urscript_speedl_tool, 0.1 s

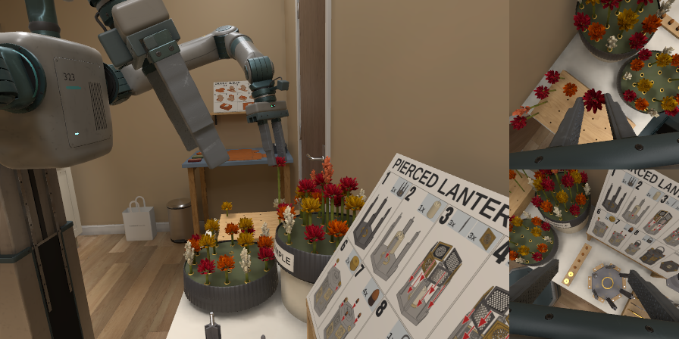R -71 58 394, 35 93 14, 37 0 -93, 128. L 56 180 877, 16 98 -14, -69 1 -72, 38. Base. Camera 475, -1 23 97, 100 5 0

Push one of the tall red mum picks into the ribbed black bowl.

speedl(in_tool([0.000, 0.000, 0.000, 0.00, 0.00, 0.00]), a=5) # right
rq_move(0) # right
speedl(in_tool([0.048, 0.215, -0.060, 0.00, 0.00, 0.00]), a=5) # left
rq_move(192) # left
set_base([0.000, 0.000, 0.00])
